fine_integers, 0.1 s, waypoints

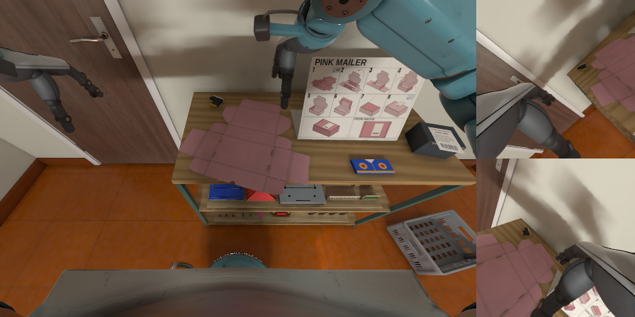R 506 -97 1079, 0 0 -100, 100 0 0, 96, tips 15 -12 123, 21 106 124, 4 106 125. L 458 349 1057, 0 0 -100, -100 0 0, 96, tips 15 12 123, 21 -106 124, 4 -106 125. Base. Head 0 56. Camera 159 0 1300, 56 0 -83, 0 -100 0
50617,-9700,107925,22197,22226,23,9600,1501,-1200,12308,2122,10562,12425,403,10632,12533,45793,34853,105747,22208,-22197,-3,9600,1514,1197,12310,2121,-10566,12424,412,-10619,12530,0,0,0,11,9788

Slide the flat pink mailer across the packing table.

50638,-11672,105013,22210,22218,-8,9600,1500,-1198,12308,2123,10560,12426,403,10630,12534,47699,32012,102865,22216,-22215,2,9600,1514,1197,12310,2121,-10566,12424,412,-10619,12530,33,52,-4,20,9772
